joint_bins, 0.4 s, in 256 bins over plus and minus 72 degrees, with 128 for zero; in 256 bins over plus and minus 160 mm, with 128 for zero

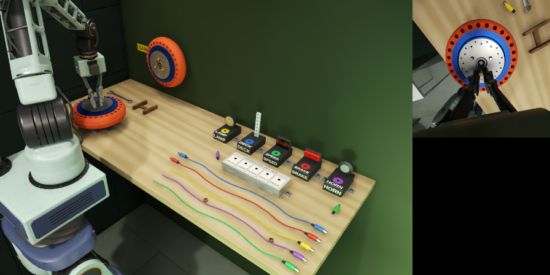R joints -66 32 -29 104 20 49 134, 378 336 996, 0 0 -100, 96 -28 0, 12. Torso joints 415. Base. Camera -281 -752 1621, 65 53 -55, 64 -77 1

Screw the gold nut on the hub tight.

128 128 128 128 128 128 129 41 128 128 128 128
